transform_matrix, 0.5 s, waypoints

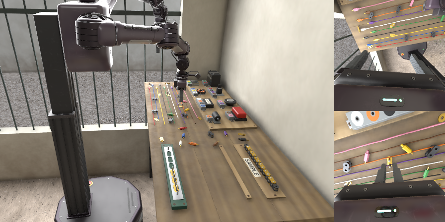R 505 76 49, 0 0 -100, -25 -97 0, 17. L 418 292 289, 0 0 -100, -36 -93 0, 110. Base. Camera 158 -1169 596, 19 88 -44, 98 -20 2
right matrix: 0.969 -0.249 0.003 0.505 -0.249 -0.969 0.001 0.076 0.003 -0.002 -1.000 0.049; gripper: 0.017
left matrix: 0.933 -0.361 -0.004 0.418 -0.361 -0.933 -0.001 0.292 -0.004 0.002 -1.000 0.289; gripper: 0.110
base: 0.000 0.000 0.000

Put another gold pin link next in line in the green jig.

right matrix: 0.965 -0.264 0.002 0.503 -0.263 -0.965 -0.001 0.075 0.002 0.000 -1.000 0.020
left matrix: 0.933 -0.361 -0.004 0.418 -0.361 -0.933 -0.001 0.293 -0.004 0.002 -1.000 0.289
